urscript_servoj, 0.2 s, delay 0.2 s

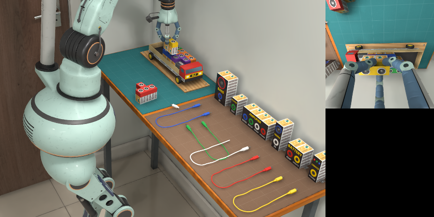R joints -24 25 102 -6 46 -30, 447 199 174, 3 -2 -100, 52 85 0, 26, tips 0 -17 146, 15 7 146, -26 15 147. Torso joints 287. Base. Camera -560 -1417 1104, 44 70 -56, 86 -50 4
servoj([-0.4254, 0.4298, 1.7783, -0.1058, 0.8064, -0.5273])
rq_move(208)
set_thumb([0.000, -0.017, 0.146])
set_index([0.015, 0.007, 0.146])
set_middle([-0.026, 0.015, 0.147])
set_torso([0.287])
set_base([0.000, 0.000, 0.0000])

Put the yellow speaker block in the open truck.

servoj([-0.5799, 0.5675, 1.5487, -0.1117, 0.9033, -0.4075])
rq_move(235)
set_thumb([0.000, -0.013, 0.145])
set_index([0.008, 0.007, 0.144])
set_middle([-0.012, 0.006, 0.141])
